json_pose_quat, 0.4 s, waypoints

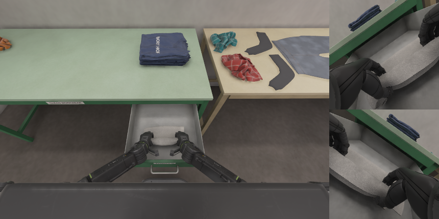R 389 -75 654, 13 17 -98, 99 0 14, 31, tips 13 18 104, 18 61 105, 3 61 105, -10 61 102, -23 63 92. L 388 77 654, 13 -17 -98, -99 0 -14, 30, tips 12 -18 104, 18 -61 105, 3 -61 105, -11 -61 102, -23 -63 91. Base. Head 0 57. Camera 122 0 1411, 54 0 -84, 0 -100 0
{"right": {"position": [0.389, -0.075, 0.654], "rotation": [0.013, -0.697, -0.708, -0.109], "gripper": 0.031, "thumb": [0.013, 0.018, 0.104], "index": [0.018, 0.061, 0.105], "middle": [0.003, 0.061, 0.105], "ring": [-0.010, 0.061, 0.102], "little": [-0.023, 0.063, 0.092]}, "left": {"position": [0.388, 0.077, 0.654], "rotation": [0.013, 0.700, -0.706, 0.109], "gripper": 0.030, "thumb": [0.012, -0.018, 0.104], "index": [0.018, -0.061, 0.105], "middle": [0.003, -0.061, 0.105], "ring": [-0.011, -0.061, 0.102], "little": [-0.023, -0.063, 0.091]}, "base": [0.000, 0.000, 0.000], "head": [0.000, 0.999]}

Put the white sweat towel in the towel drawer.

{"right": {"position": [0.379, -0.075, 0.653], "rotation": [0.012, -0.697, -0.708, -0.110], "gripper": 0.062, "thumb": [0.013, 0.002, 0.104], "index": [0.018, 0.076, 0.105], "middle": [0.003, 0.077, 0.105], "ring": [-0.010, 0.077, 0.102], "little": [-0.023, 0.078, 0.091]}, "left": {"position": [0.378, 0.077, 0.653], "gripper": 0.062, "thumb": [0.012, -0.002, 0.104], "index": [0.018, -0.077, 0.105], "middle": [0.003, -0.077, 0.105], "ring": [-0.011, -0.077, 0.102], "little": [-0.023, -0.078, 0.090]}}
